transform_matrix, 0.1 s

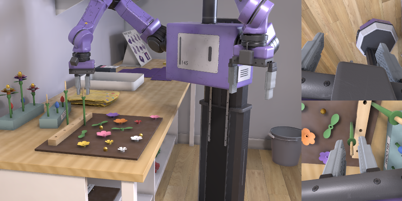R 486 -288 150, 0 0 -100, 71 -71 0, 25. L 455 402 254, 0 0 -100, 0 -100 0, 94. Base. Camera 1353 845 484, -72 -64 -26, -67 74 0
right matrix: 0.706 0.708 0.003 0.486 0.708 -0.706 0.000 -0.288 0.002 0.002 -1.000 0.150; gripper: 0.025
left matrix: 1.000 -0.001 0.000 0.455 -0.001 -1.000 0.000 0.402 0.000 0.000 -1.000 0.254; gripper: 0.094
base: 0.000 0.000 0.000

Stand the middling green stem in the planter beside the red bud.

right matrix: 0.707 0.707 0.003 0.486 0.707 -0.707 0.000 -0.288 0.002 0.002 -1.000 0.150; gripper: 0.000
left matrix: 1.000 0.000 0.000 0.455 0.000 -1.000 0.000 0.402 0.000 0.000 -1.000 0.254
